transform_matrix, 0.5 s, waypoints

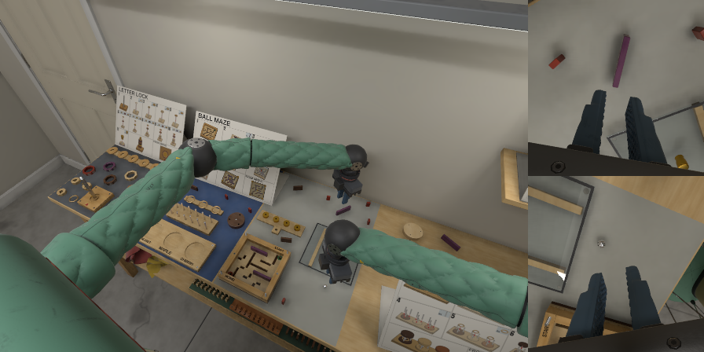R 570 -179 142, 0 0 -100, -82 -57 0, 21. L 902 -113 100, -1 1 -100, -61 -79 0, 21. Base. Camera 148 -209 989, 59 34 -73, 47 -88 -4
right matrix: 0.568 -0.823 -0.001 0.570 -0.823 -0.568 0.000 -0.179 0.000 0.001 -1.000 0.142; gripper: 0.021
left matrix: 0.789 -0.615 -0.010 0.902 -0.615 -0.789 0.006 -0.113 -0.012 0.001 -1.000 0.100; gripper: 0.021
base: 0.000 0.000 0.000

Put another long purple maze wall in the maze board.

right matrix: 0.568 -0.823 -0.001 0.570 -0.823 -0.568 0.000 -0.177 0.000 0.000 -1.000 0.143
left matrix: 0.792 -0.611 0.000 0.912 -0.611 -0.792 0.004 -0.124 -0.002 -0.004 -1.000 0.090
